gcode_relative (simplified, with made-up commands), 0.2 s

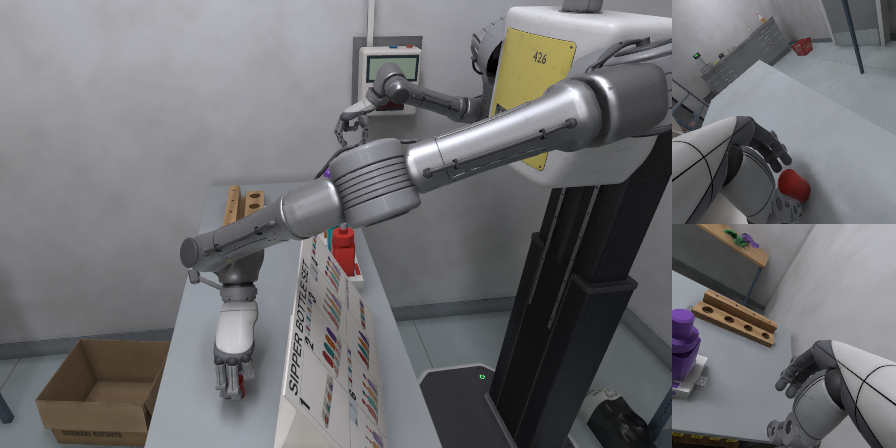R 335 -562 209, 0 0 -100, 94 -35 0, 37, tips 14 24 134, 26 77 135, 6 78 135, -11 44 71. L 693 184 43, -1 1 -100, -9 -100 0, 43, tips 14 -21 134, 26 -81 135, 6 -80 135, -11 -43 71. Base. Camera 594 745 696, -13 -85 -51, -99 15 1

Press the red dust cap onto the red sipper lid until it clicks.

T2 G91 G1 X-0.4 Y0.3 Z-5.4 A0.0 B0.0 C0.0 S34.8
T2 M100 (thumb) 1.2 -5.0 0.0
T2 M100 (index) 0.2 5.4 0.1
T2 M100 (middle) 0.0 3.9 0.0
